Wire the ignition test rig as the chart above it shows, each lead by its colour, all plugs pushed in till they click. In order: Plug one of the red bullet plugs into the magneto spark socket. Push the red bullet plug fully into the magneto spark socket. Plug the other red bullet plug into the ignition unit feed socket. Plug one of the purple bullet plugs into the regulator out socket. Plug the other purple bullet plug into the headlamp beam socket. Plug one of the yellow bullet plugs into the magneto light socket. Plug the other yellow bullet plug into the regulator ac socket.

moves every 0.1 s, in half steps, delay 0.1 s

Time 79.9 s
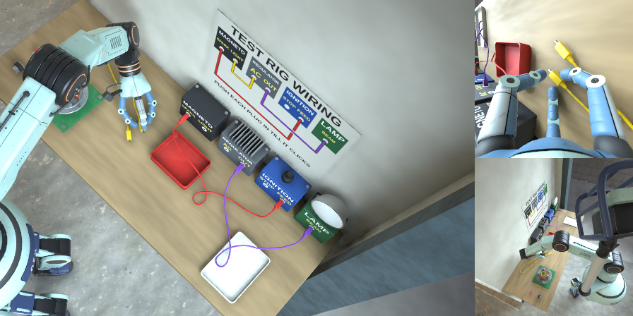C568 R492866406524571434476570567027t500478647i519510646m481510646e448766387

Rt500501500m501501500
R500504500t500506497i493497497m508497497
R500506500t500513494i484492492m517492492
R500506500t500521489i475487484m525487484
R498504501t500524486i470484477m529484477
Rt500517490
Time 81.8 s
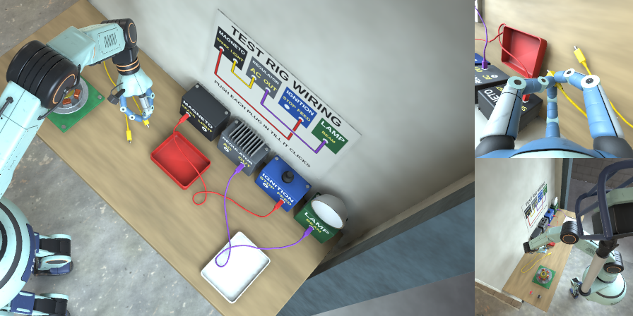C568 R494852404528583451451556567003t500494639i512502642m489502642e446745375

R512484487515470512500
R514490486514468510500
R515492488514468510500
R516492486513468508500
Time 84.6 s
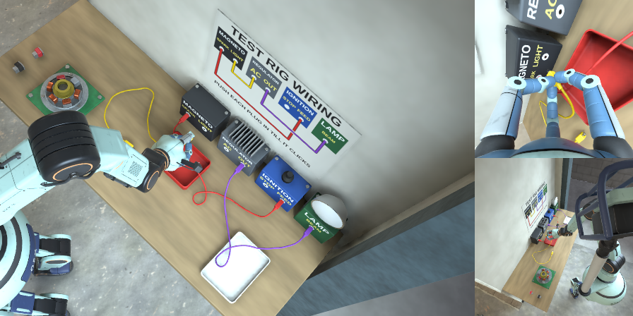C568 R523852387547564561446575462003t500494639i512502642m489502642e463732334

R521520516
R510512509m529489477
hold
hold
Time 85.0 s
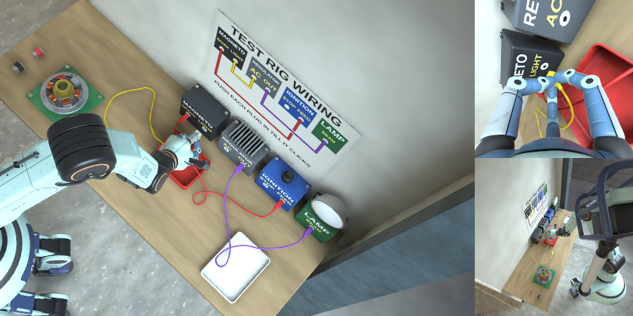C568 R528857391548561563451578461003t500495639i512502642m489502642e469738336

hold
R502500506
R504500511
R507500513
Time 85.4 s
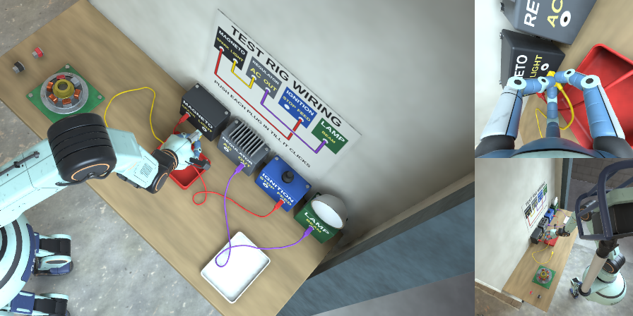C568 R528857391548561563451578461003t500495639i512502642m489502642e469738337

R508500512
R504504511
R501506510
R501506508
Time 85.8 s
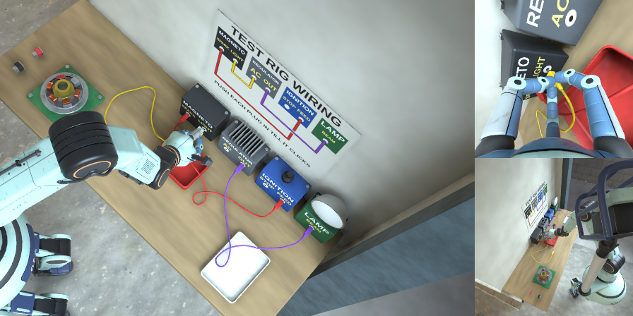C568 R530857394548561563451578461003t500495639i512502642m489502642e469739338

R500504506
R503502508
R507500508
R507500508
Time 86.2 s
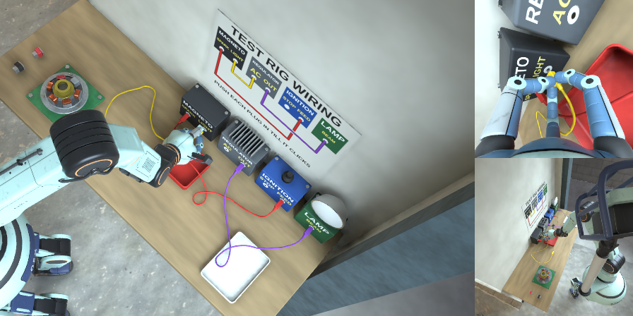C568 R530858395548561563451578462003t500495639i512503642m489503642e469740339

Rt500511493
Ri470489476
hold
hold
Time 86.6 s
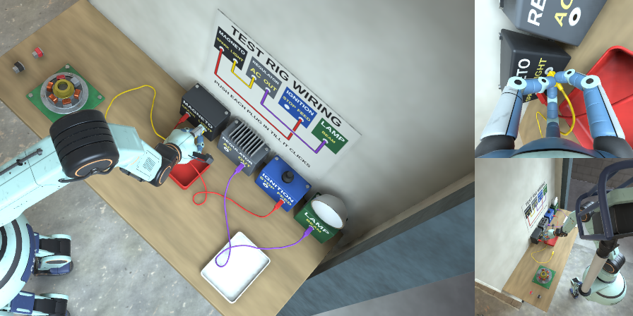C568 R530858395548561563451578462003t500495639i512503642m489503642e469740339

R506502506
R510500511
R514500514
R514500516
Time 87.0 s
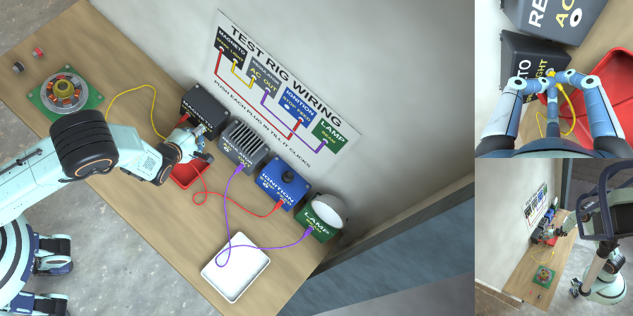C568 R531858396548561563451578461003t500496639i512503642m489503642e469740339

Rt500510494m530489476
R508500512t500509494i469489476
hold
hold
R501500504t500508495
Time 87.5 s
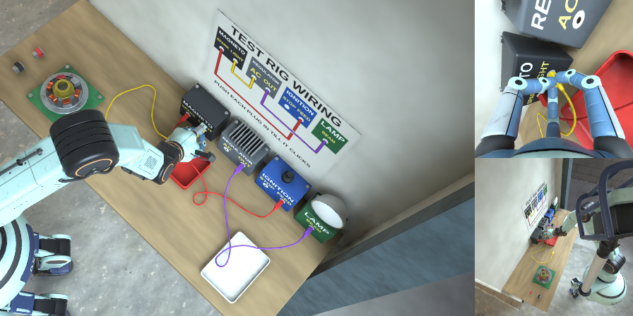C568 R532858397548561563451578461002t500496639i512504642m489504642e469741340

R497500497i469489475
R494500496
Rt500509494
hold
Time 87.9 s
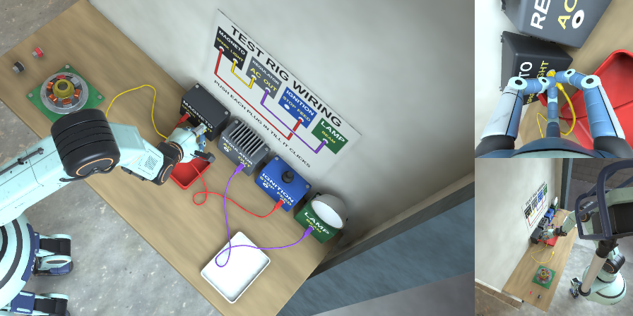C568 R532858396548561563451578462002t500496639i512503643m489503642e469740339

hold
R500500500
hold
hold
hold
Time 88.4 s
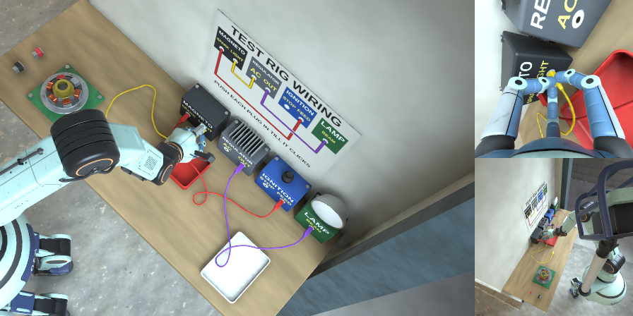C568 R532858396548561563451578462003t500496639i512503643m489503642e469740339

Rt500506497i480492487m519492487
Rt500501499i496499498m504499498
Rt500498500i501501500m499501500
Rt500496500i503502500m497502500
Rt500496500i503502500m497502500
hold
Rt500496501
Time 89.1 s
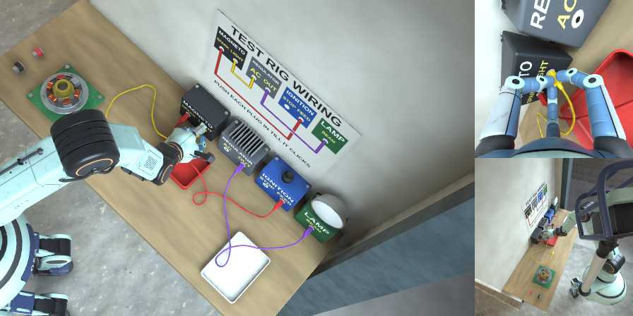C568 R531858396548561563451578461010t500492639i515504643m486505643e469740339

Rt500492504i503504502m497504502
R497496497t500490506i504505503m496505503
R489486487t500490505i504505503m496505503
R479474478498500501500
